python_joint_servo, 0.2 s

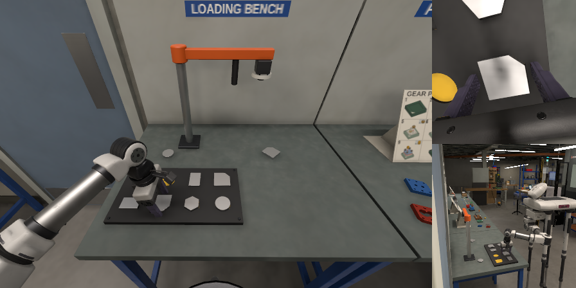R joints -93 87 82 123 81 93 60, 582 180 890, 1 -16 -99, -100 0 -1, 73. Torso joints 594. Base. Head 0 39. Camera 256 0 1397, 78 0 -63, 0 -100 0
arm.servo_j([-1.632, 1.515, 1.439, 2.152, 1.411, 1.622, 1.045])
arm.gripper.move(0.073)
torso.move(0.594)
base.move(0.000, 0.000, 0.000)
head.move(0.001, 0.679)

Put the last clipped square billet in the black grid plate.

arm.servo_j([-1.628, 1.538, 1.401, 2.145, 1.372, 1.641, 1.042])
head.move(0.003, 0.677)
